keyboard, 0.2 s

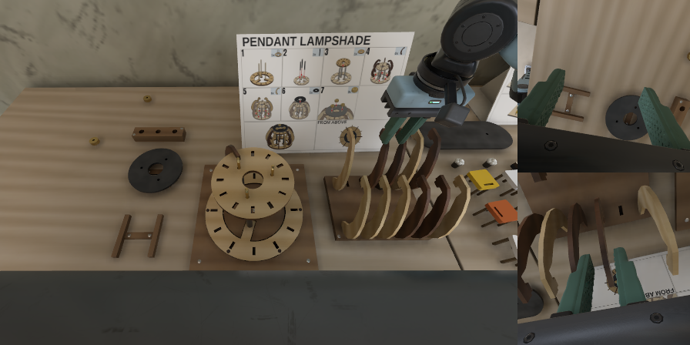R 270 341 307, -1 100 1, -100 -1 -1, 22. L -426 255 217, -21 98 -2, -5 1 100, 76. Base. Head 0 57. Camera 534, 0 84 54, 100 0 0

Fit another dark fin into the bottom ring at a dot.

R> d1 f19
